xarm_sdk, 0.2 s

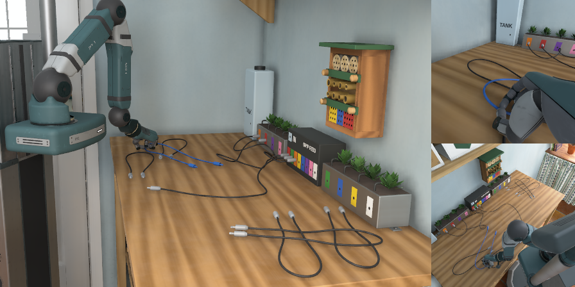R 165 437 8, -33 49 -81, 83 56 0, 0, tips 18 36 107, 19 51 108, 7 45 63. Base. Camera 978 -1343 479, -28 93 -22, 96 29 2
arm.set_servo_cartesian([164.5, 437.1, 8.0, 179.9, -35.9, 124.3])
arm.set_gripper_position(0)
arm.move_thumb(17.6, 36.3, 106.6)
arm.move_index(19.0, 51.4, 108.4)
arm.move_middle(6.6, 44.7, 63.5)
base.move(0.0, 0.0, 0.0)

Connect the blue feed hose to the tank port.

arm.set_servo_cartesian([146.5, 443.4, -1.1, 180.2, -36.3, 126.3])
arm.move_thumb(17.9, 40.8, 104.4)
arm.move_index(20.0, 46.5, 105.3)
arm.move_middle(6.5, 44.7, 63.1)
base.move(-0.1, 0.0, 0.0)
